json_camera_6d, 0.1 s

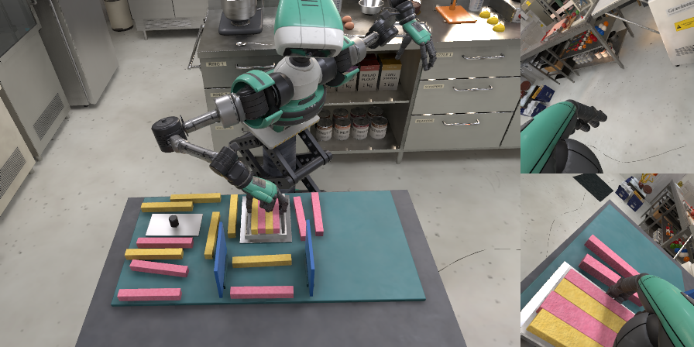R 15 106 1202, 3 76 64, 100 -2 -3, 77, tips 15 1 125, 23 93 126, 6 93 125, -10 42 56, -22 42 51. L 540 -398 1439, 5 75 66, -66 -47 58, 96, tips 15 12 123, 21 -106 124, 4 -106 125, -13 -107 122, -28 -104 102. Base. Camera 933, -5 -75 -66
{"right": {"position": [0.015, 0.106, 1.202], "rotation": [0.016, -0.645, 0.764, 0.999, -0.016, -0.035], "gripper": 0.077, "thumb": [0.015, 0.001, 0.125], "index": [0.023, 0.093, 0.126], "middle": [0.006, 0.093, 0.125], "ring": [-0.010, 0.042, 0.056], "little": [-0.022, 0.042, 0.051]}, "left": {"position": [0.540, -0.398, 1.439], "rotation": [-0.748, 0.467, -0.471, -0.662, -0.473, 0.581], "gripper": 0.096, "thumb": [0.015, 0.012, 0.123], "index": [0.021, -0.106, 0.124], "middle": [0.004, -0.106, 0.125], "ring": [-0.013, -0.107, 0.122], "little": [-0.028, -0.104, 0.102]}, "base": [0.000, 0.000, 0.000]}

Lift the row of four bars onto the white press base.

{"right": {"position": [0.015, 0.105, 1.203], "rotation": [0.016, -0.644, 0.765, 0.999, -0.016, -0.035], "gripper": 0.062, "thumb": [0.015, 0.010, 0.125], "index": [0.024, 0.087, 0.126], "middle": [0.006, 0.087, 0.125], "ring": [-0.011, 0.043, 0.056], "little": [-0.021, 0.042, 0.051]}, "left": {"position": [0.540, -0.398, 1.439], "rotation": [-0.748, 0.467, -0.471, -0.662, -0.473, 0.581], "gripper": 0.096, "thumb": [0.015, 0.012, 0.123], "index": [0.021, -0.106, 0.124], "middle": [0.004, -0.106, 0.125], "ring": [-0.013, -0.107, 0.122], "little": [-0.028, -0.104, 0.102]}, "base": [0.000, 0.000, 0.000]}
